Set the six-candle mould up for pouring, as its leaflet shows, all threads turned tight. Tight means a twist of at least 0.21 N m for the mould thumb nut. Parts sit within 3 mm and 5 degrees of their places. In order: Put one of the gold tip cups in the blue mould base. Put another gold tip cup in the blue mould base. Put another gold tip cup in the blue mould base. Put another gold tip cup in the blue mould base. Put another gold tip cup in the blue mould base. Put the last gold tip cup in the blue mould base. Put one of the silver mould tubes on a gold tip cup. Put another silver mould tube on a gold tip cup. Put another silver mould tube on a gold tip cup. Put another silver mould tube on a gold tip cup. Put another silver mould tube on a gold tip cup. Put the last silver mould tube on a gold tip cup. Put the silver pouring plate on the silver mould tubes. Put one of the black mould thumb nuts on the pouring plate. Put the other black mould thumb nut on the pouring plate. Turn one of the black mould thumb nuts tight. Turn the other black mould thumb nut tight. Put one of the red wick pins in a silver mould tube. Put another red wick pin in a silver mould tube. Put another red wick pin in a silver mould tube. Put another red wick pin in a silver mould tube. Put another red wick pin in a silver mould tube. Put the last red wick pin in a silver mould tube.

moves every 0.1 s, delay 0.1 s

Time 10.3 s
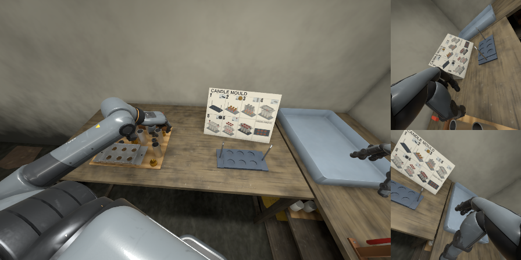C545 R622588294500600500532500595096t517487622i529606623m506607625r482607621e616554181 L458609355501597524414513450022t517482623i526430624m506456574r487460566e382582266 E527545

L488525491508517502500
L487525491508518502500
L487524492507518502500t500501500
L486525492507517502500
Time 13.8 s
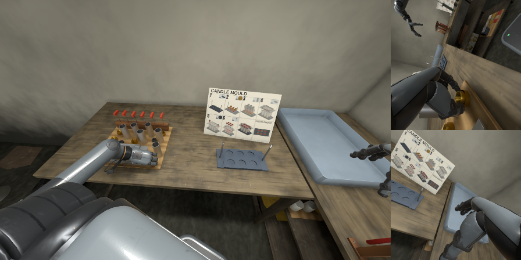C545 R622588294500600500532500595096t517487622i529606623m506607625r482607621e616554181 L440653345520586546403510524015t517476624i525434625m506456575r487460566e387592248 E527545

L500494500t502478494i498521493m500500497r500500497
L502489499t503482495i498518494m500500497r500500497e496493500
L514490495t504488498i499512497m500500497
L528494490t505490498i499509497m500500497r500500497
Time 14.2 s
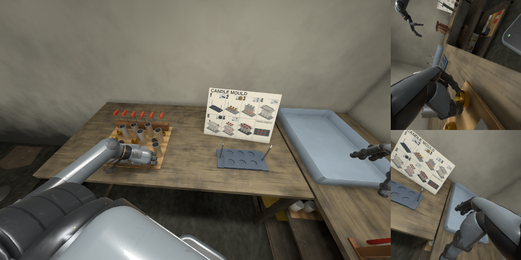C545 R622588294500600500532500595096t517487622i529606623m506607625r482607621e616554181 L440651345520586546403510524013t514475623i525435625m506456570r487460563e386590248 E527545

L539496486t505488498i499512497m500500497
L546497483t504485497i499514496m500500497r500500497
L550497482t503483496i499516495m500500497r500499497
L550496482t502481495i498518494m500500497
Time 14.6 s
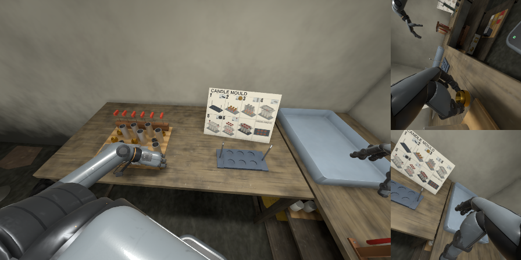C545 R622588294500600500532500595096t517487622i529606623m506607625r482607621e616554181 L456649339520587546403509524014t517476624i525434625m506456567r487460560e386590248 E527545

L550496482500500499500t503479494i499520492m500499498
L550497483i498521492m500499498r500499499
L550496485
L551496488t505478494r500499499e524531508
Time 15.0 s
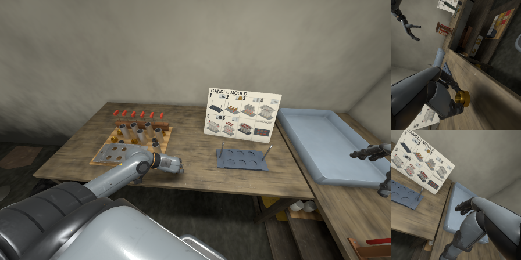C545 R622588294500600500532500595096t517487622i529606623m506607625r482607621e616554181 L478648331519587546403509523014t515475623i525435625m506455564r487458557e390596250 E527545

L552497491e530534510
L552496495e534533514
L551497499500501499500e537531518
L551497502e539528521
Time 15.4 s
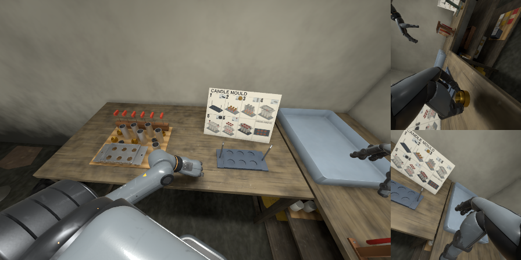C545 R622588294500600500532500595096t517487622i529606623m506607625r482607621e616554181 L501647327519587546403509524014t515475624i525435625m506455563r486457556e402610255 E527545

L552497507e542524524
L552497511e544520527
L550497514e543515528
L548497518e543511529
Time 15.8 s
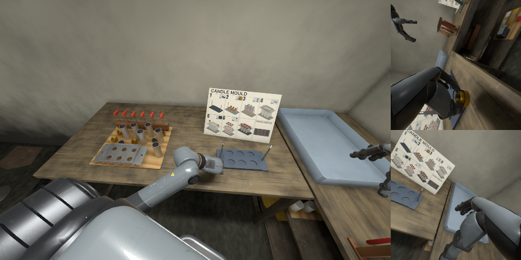C545 R622588294500600500532500595096t517487622i529606623m506607625r482607621e616554181 L524647330520587545404510524014t515475624i525435625m506455563r486457556e421621266 E527545

L546498522e543506530
L546498525e543501530
L545498526501501500500e541497529
L544498527
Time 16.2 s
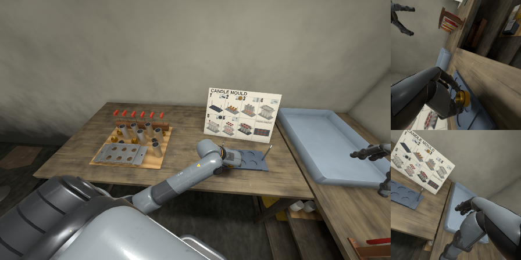C545 R622588294500600500532500595096t517487622i529606623m506607625r482607621e616554181 L546646339520587545404510524014t515475624i525435625m506455563r486457556e441624279 E527545

R500500500 L545498527e536487534
L544497527500500499500t506478494e533482536
L541498526e529478536
L536499523e526478531
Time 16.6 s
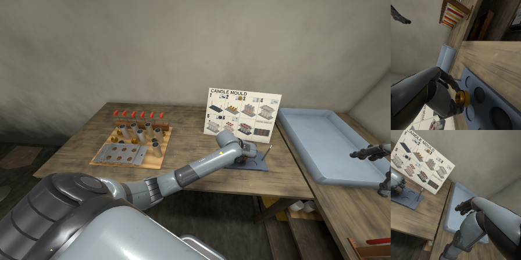C545 R622588294500600500532500595096t517487622i529606623m506607625r482607621e616554181 L566645350520587546404509525014t515475624i525435625m506455563r486457556e458618294 E527545

L523503517e517484520
L511506509e508491511
L503505504
hold
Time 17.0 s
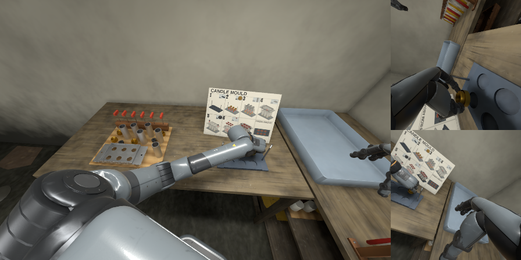C545 R622588294500600500532500595096t517487622i529606623m506607625r482607621e616554181 L577646357520587546404509525014t516475624i525435625m506455563r486457556e466611303 E527545

hold
hold
hold
L498507500500500499500
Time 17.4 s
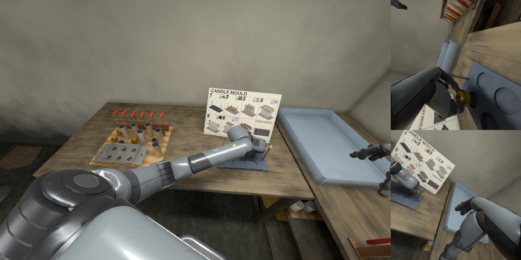C545 R622588294500600500532500595096t517487622i529606623m506607625r482607621e616554181 L578646358521587546404510525014t516475624i525435625m506455563r486457556e467611304 E527545

L497514500
L497514500
L499509500
L500506500
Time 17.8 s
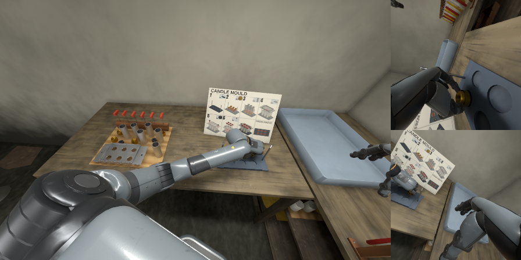C545 R622588294500600500532500595096t517487622i529606623m506607625r482607621e616554181 L577651358521586546404510525014t516475624i525435625m506455563r486457556e466612303 E527545

L499504499
L499502500
hold
L500501500
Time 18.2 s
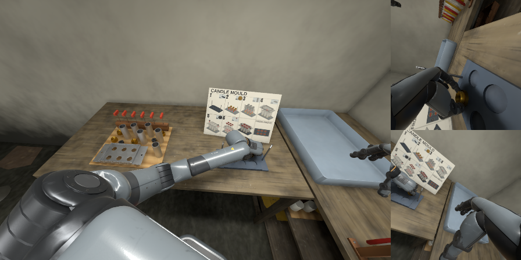C545 R622588294500600500532500595096t517487622i529606623m506607625r482607621e616554181 L577653358522586546404511525014t516475624i525435625m506455563r486457556e466612302 E527545

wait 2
Lt503489498i499510497
Lt500501500i500501500
Li500499500
Lt500502500i500499500
Lt500502500i500498500
Lt500502500i500498500
Lt501508500i501491500m500501504r500501504
Lt501507500i501489500m500502507r500501505
Lt501504500i501492500m500502508r500500506
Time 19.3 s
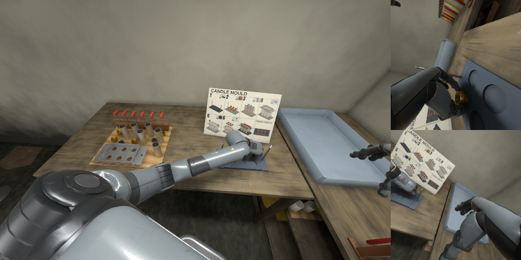C545 R622588294500600500532500595096t517487622i529606623m506607625r482607621e616554181 L577653358521586546404510525021t516480624i526430625m506455564r487458557e466612302 E527545

Li500498500m500500507r500501506
Lm500499505r500501505
Lr500501504
Li500501500m500500502
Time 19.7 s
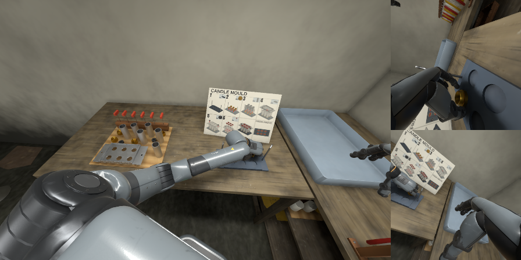C545 R622588294500600500532500595096t517487622i529606623m506607625r482607621e616554181 L577653358521586546404510525028t517484624i526423625m506457573r487459565e466612302 E527545

Lm500500501
L499494500
L499484500
L495472501
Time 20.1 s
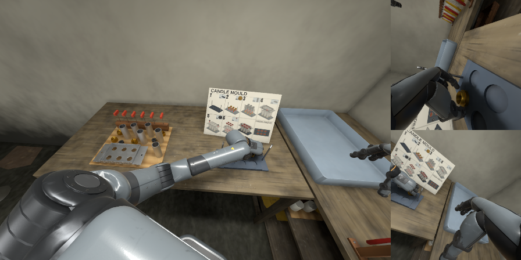C545 R622588294500600500532500595096t517487622i529606623m506607625r482607621e616554181 L577651358521586546404510525028t517484624i526424625m506456575r487459566e466612302 E527545

L489461503500499500500
L478459505500498500500
L465464508500496500500
L455473510500496500500
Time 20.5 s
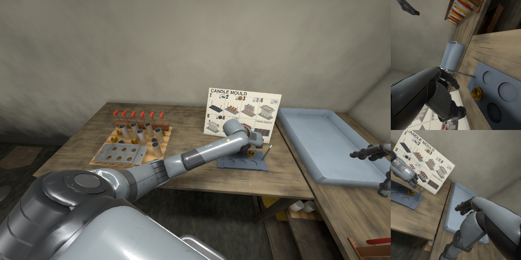C545 R622588294500600500532500595096t517487622i529606623m506607625r482607621e616554181 L570635359521586546403511523028t517484624i526424625m506456575r487459567e461611305 E527545

L451482512500496500500
L448489513499495500500
L447494513499495501500e464503491
L447497512500495501500
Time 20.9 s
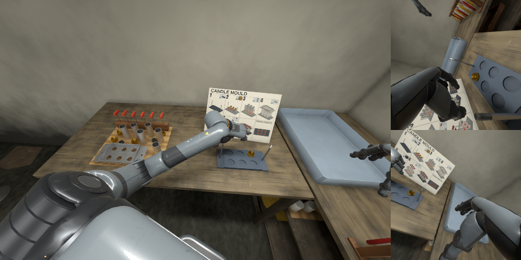C545 R622588294500600500532500595096t517487622i529606623m506607625r482607621e616554181 L548628365518586548402511516028t517484624i526424625m506456575r487459567e445612305 E527545

L447499512500494501500
L447499513500494500500
L447499512499494500500
L447499511499493501500
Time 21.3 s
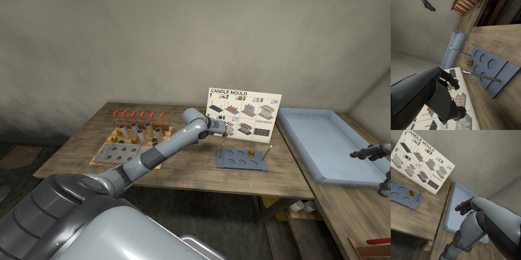C545 R622588294500600500532500595096t517487622i529606623m506607625r482607621e616554181 L524627370514586549401511508028t517484624i526424625m506456575r487459567e429612300 E527545

L447499510500493501500e470495482
L447499509500493500500e472495480
L447499508500493500500e473493480
L446499508500493501500e474492480
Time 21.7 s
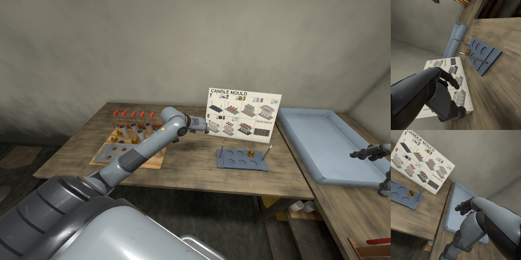C545 R622588294500600500532500595096t517487622i529606623m506607625r482607621e616554181 L501626375508586550401511497028t517484624i526424625m506456575r487459567e415609292 E527545

L446499506500493501500e476492480
L447499505499493501500e477492479
L447498504499493501500e480491478
L446498503500493500500
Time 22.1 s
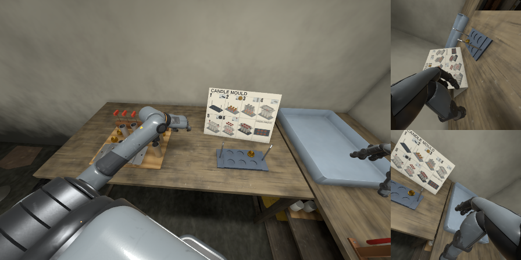C545 R622588294500600500532500595096t517487622i529606623m506607625r482607621e616554181 L477625377503586550401510487028t517484624i526424625m506456575r487459567e404606283 E527545

L446499501500493500500
L446499500500493501500
L446499500500493501500
L446499499500493501500
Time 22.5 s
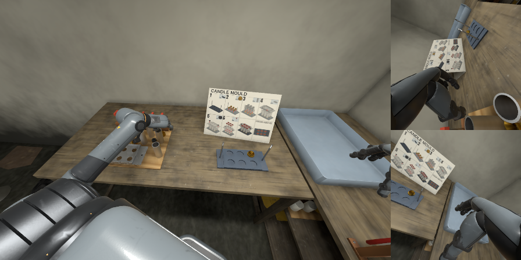C545 R622588294500600500532500595096t517487622i529606623m506607625r482607621e616554181 L452625378497586550403511477028t517484624i526424625m506456575r487459567e396602272 E527545

L446499497499493501500e493496480
L446498496499493500500e494497481
L446498496500493500500
L446500495500493501500
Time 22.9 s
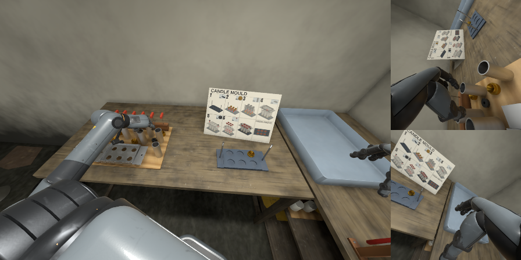C545 R622588294500600500532500595096t517487622i529606623m506607625r482607621e616554181 L428624377492587550406511467028t517484624i526424625m506456575r487459567e392599263 E527545

L446501495499494501500
L446502497499494500500
L446504499500494500500
L446509500500494501500
